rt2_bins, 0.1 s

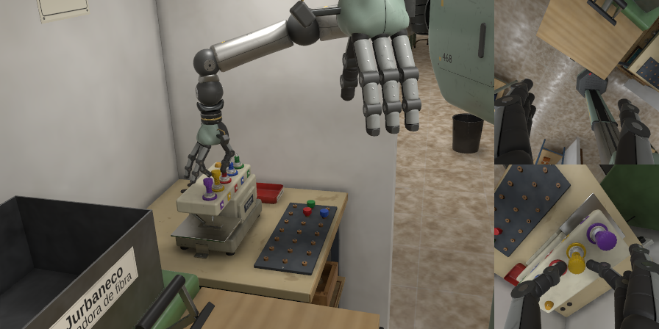R 590 -486 236, 2 1 -100, 92 39 2, 30, tips 0 -25 144, 23 85 142, 0 23 146, -23 82 143. L 442 301 624, 0 0 -100, 0 -100 0, 126, tips 0 76 145, 23 -74 147, 0 -74 147, -23 -74 147. Base. Camera 679 895 803, -12 -92 -37, -99 16 -7

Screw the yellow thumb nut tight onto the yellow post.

0 128 128 128 128 128 169 190 128 128 128 128 130 127 128 129 128 128 131 126 128 128 128 128 128 128 0 128 128 128 128 128 128 128 128 128 128 128 128 128 128 128
